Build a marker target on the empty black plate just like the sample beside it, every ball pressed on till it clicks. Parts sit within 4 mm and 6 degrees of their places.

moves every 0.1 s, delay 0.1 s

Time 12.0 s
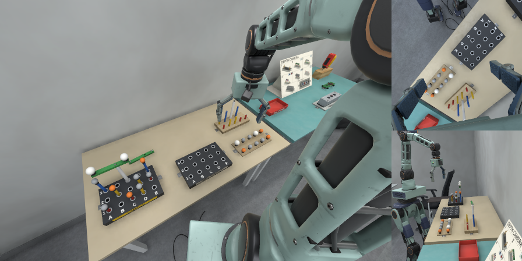C547 R546601358500600500400500507138e542502275

hold
B501499502
B502495507
B504490514
B507485522
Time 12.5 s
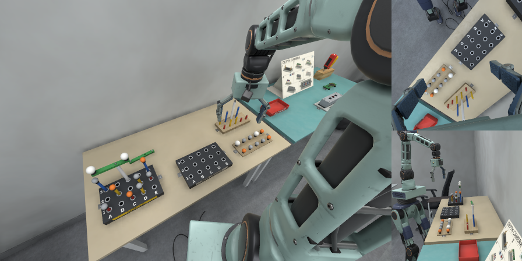C547 R546601358501600500400500507138e542502275

B509481529
B511476535
B512473540
B514470545
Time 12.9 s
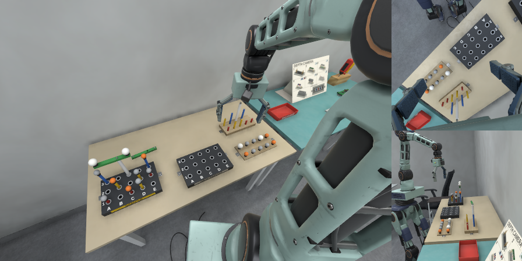C547 R546601358501600500400501507138e541502274

B516468548
B517465552
B517465552
B517464554
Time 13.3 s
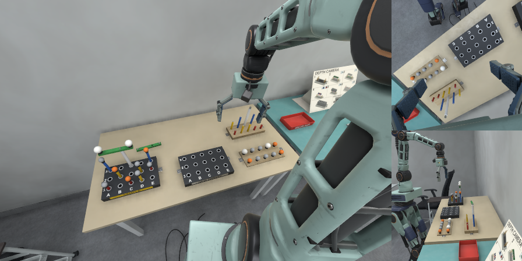C547 R546601357500600500400500507138e540502274

B518464555
B518465554
B517466550
B515469547
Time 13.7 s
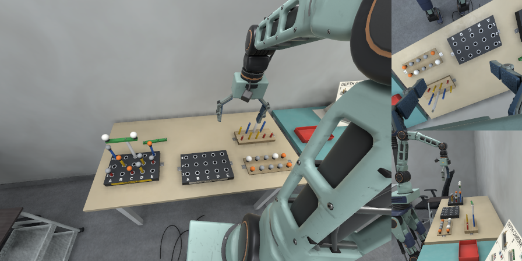C547 R546601358501600500400500507138e540502274

B513472542
B512475538
B510478533
B508482527
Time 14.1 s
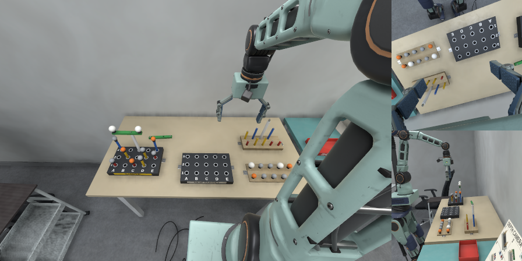C547 R546601358500600500400500507138e541502274

B506487519
B504491513
hold
hold
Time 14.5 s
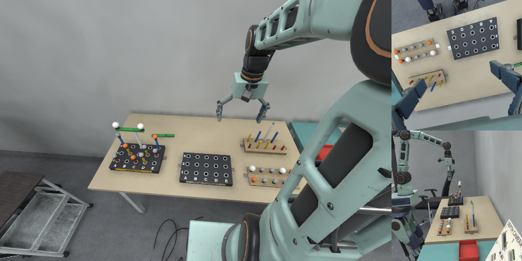C547 R546601357500600500400500507138e541502275

hold
hold
hold
R503503501500499500460
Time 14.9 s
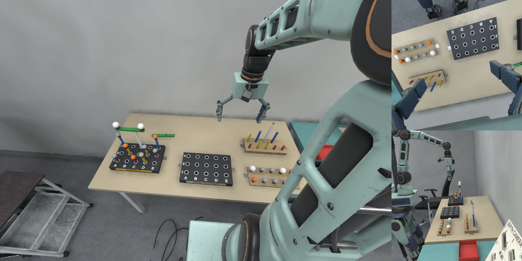C547 R546601358500600500400500507138e542502275

R507506503500497500460
R514512505500495500460
R520517508500493500460
R527523511500491500460
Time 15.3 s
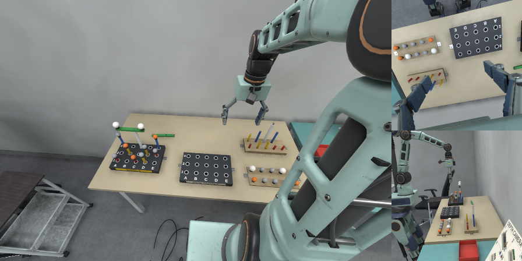C547 R550605359500600500400500501112e543503277

R533528513500489500460
R536531514500487500460
R536531515501487500460
R537532515501487500464
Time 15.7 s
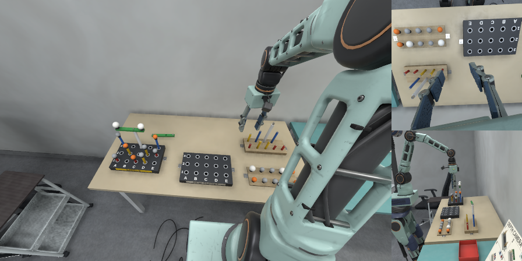C547 R564618365500600500401500484054e549506287

R538532515501487500500
R538532515501487499500
R538532514501487499500
R536532514500487500500
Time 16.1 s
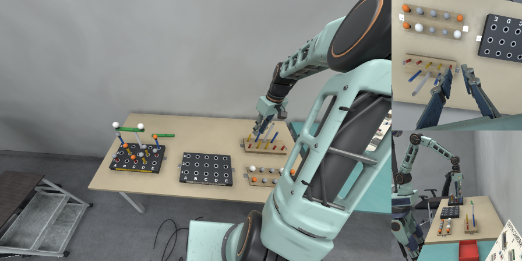C547 R581632371500600500407500464025e559514299

R538532514500487500500
R537532515501487499500
R535531515501487499500
R531529513501489499500
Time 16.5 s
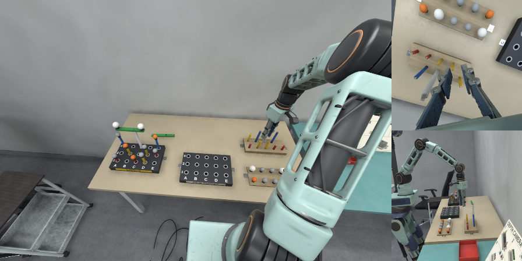C547 R597646378499600499415499447025e571525309

R525526510501491499500
R517520507501493499500
R512515505501496500500
R506509503
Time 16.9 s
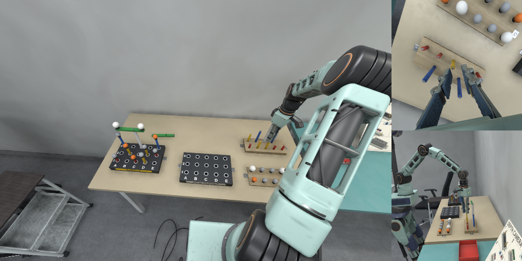C547 R607656382500600499423499436025e580535315

R502505501
R500501500500500499500
hold
hold
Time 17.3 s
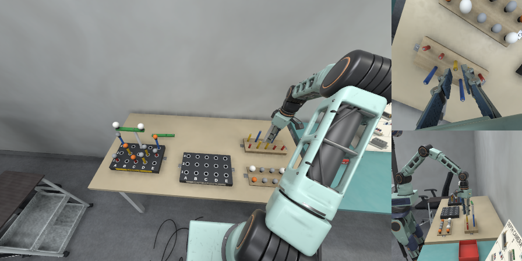C547 R608658382500600500423500436025e581537317

hold
R500506501
R501513502
R501519502
R501521501
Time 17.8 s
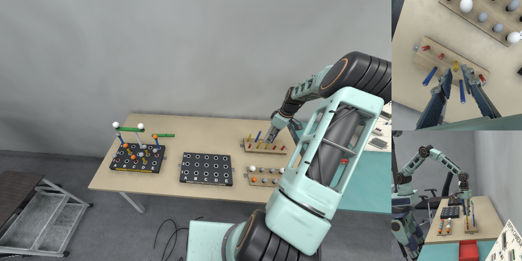C547 R609661382500600500423500436025e581539318

R500518501
R500512500
R500505500
hold
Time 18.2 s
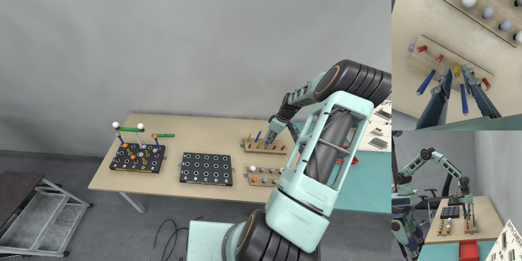C547 R609668383500600500423500436025e583543320

hold
R500500500500500500475
hold
hold
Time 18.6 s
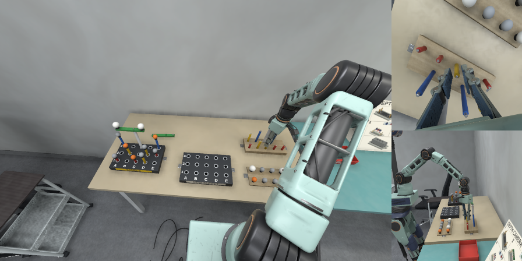C547 R609669383500600500423500436021e583544320

hold
hold
hold
R500499500
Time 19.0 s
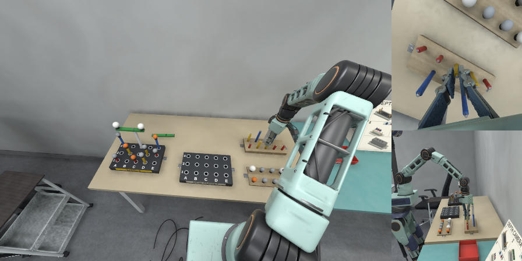C547 R609669383500600500423500436010e583544320

R500496500
R500491500
R499482499
R498474499
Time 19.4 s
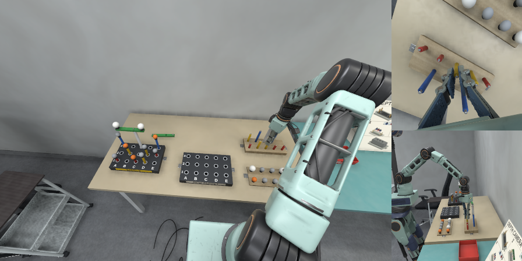C547 R609666383500600500423500436010e582543320

R493470496
R487472493
R478478488
R470486484
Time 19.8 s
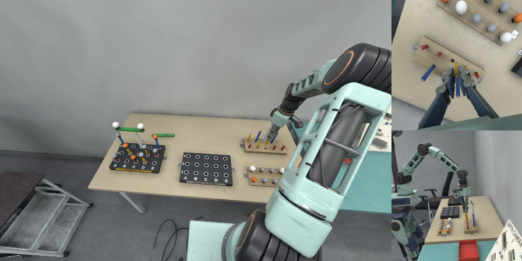C547 R605654380500600500423500436010e579534315

R463495479
R459501477
R456504476
R456504476
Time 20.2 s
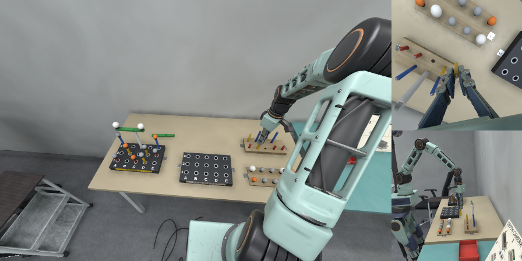C547 R588652371501600500423501436010e571524309

R454504474
R455504475
R456505475
R455505475
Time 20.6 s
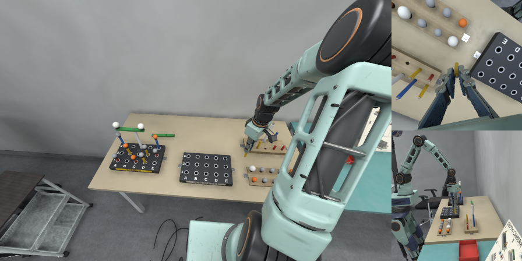C547 R568654360500600500423500436010e561518305

R456504476
R455504475
R456504475
R457505476
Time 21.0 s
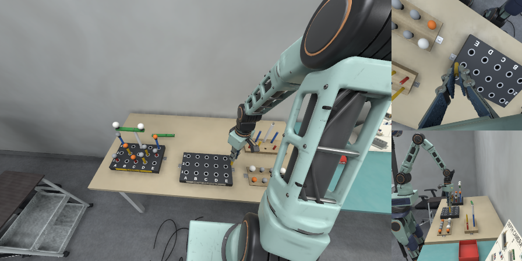C547 R548656350500600500423500436010e551513302

R463506480
R470507483
R478507487
R485506492
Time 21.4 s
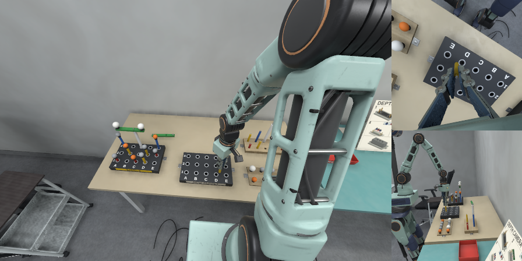C547 R533659341500600500423500436010e543512301

R493505497
R498504499
hold
hold
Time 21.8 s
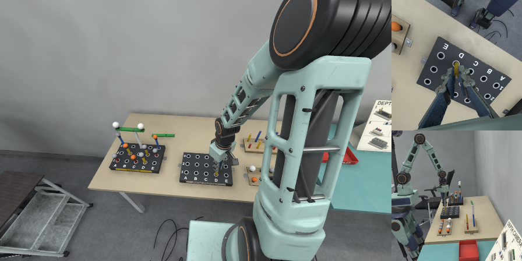C547 R530661340500600500423499436010e540513302

hold
R500501501
R500503502
R500505503
R500505502501500500500
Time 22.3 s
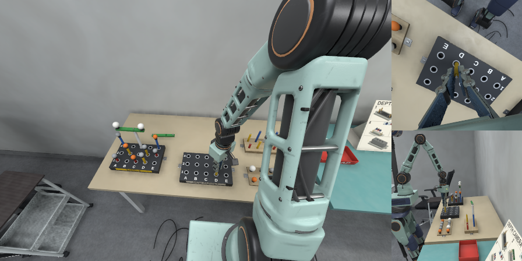C547 R530662340500600500423499436010e540513303

R500505501
R500505500
R500506500
R500506500
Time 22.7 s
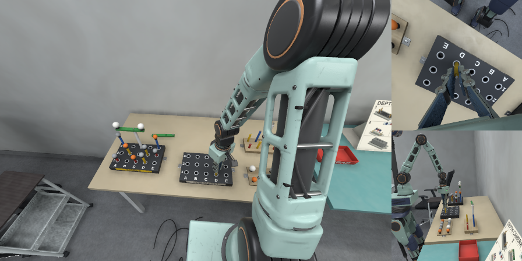C547 R530664341500600500423500436010e540514305

R500506500
R500505500
R500505500
R500505500
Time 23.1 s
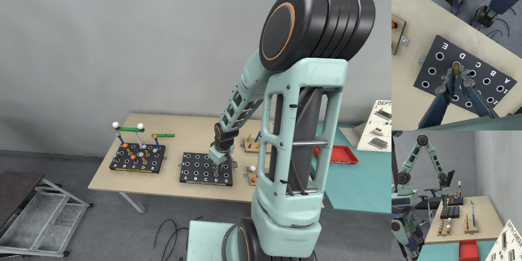C547 R530667341500600500423500436010e540516308

R500506500
R500505500
hold
R500500500
hold
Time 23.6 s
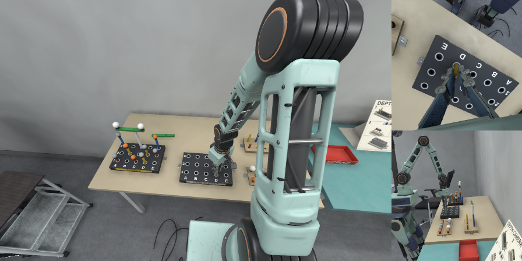C547 R530669341500600500423500436010e539517310

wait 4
R500500500500500500514
hold
hold
hold
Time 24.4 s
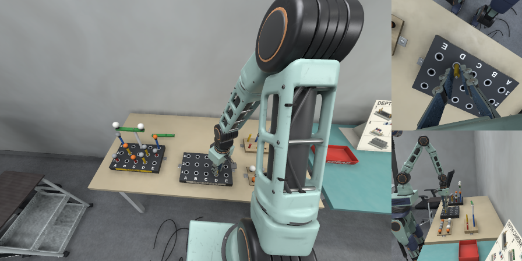C547 R530669341500600500423500436024e539517310

R500499500
R500495500
R500488500
R500479500
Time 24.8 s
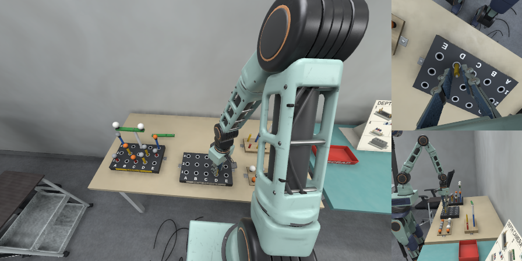C547 R530667341500600500423500436024e539517309

R501471501
R505467502
R511468505
R520475510
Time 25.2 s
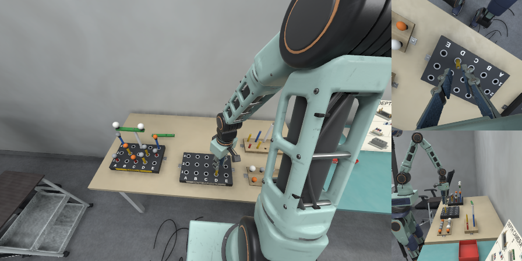C547 R532654341500600501423500436024e541510298

R528485514
R537496517
R543504520
R546508521
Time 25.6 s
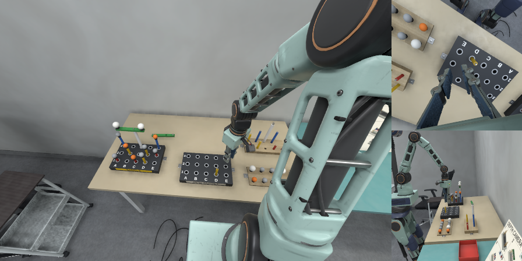C547 R545649348500600500423500436024e547509294

R547509522
R547509522
R548509522
R548508522
